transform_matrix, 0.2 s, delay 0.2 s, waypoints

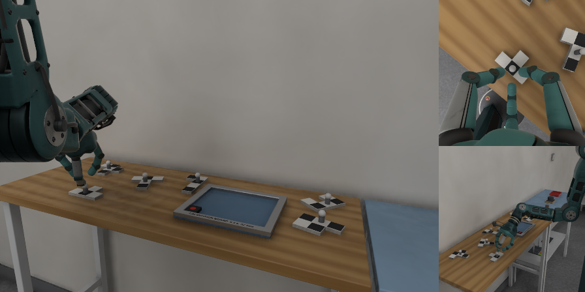R 302 364 67, 20 37 -91, 55 -81 -21, 29, tips 0 -23 152, 20 11 153, -20 11 153. Camera 22 -394 328, 71 67 -24, 69 -72 1
matrix: 0.808 0.554 0.200 0.302 0.460 -0.805 0.374 0.364 0.369 -0.211 -0.905 0.067; gripper: 0.029; thumb: 0.000 -0.023 0.152; index: 0.020 0.011 0.153; middle: -0.020 0.011 0.153

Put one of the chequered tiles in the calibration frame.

matrix: 0.810 0.551 0.199 0.307 0.456 -0.806 0.376 0.373 0.368 -0.214 -0.905 0.047
